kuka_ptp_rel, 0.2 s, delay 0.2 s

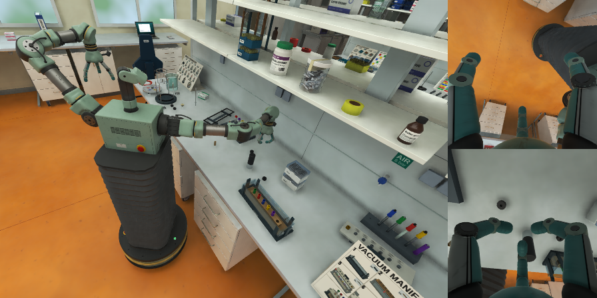R joints 57 87 -49 55 -136 119 -92, 303 -757 1054, 0 0 -100, -95 -33 0, 33, tips 0 -26 133, 21 12 133, -21 12 133. L joints 0 140 25 105 -73 115 -99, 320 319 1366, 0 0 -100, 0 -100 0, 142, tips 0 82 147, 71 -41 147, -71 -41 147. Torso joints 446. Base. Camera -842 -487 1903, 77 0 -64, 9 -99 11

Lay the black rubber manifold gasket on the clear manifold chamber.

R: PTP_REL {A1 -2.88, A2 -0.27, A3 0.27, A4 -0.36, A5 3.24, A6 -3.39, A7 1.44}
R: GRIP(22.2)
R: SET_thumb({thumb_x 0.0, thumb_y 3.5, thumb_z -0.9})
R: SET_index({index_x -2.1, index_y -1.4, index_z -1.9})
R: SET_middle({middle_x 2.2, middle_y -1.4, middle_z -2.0})
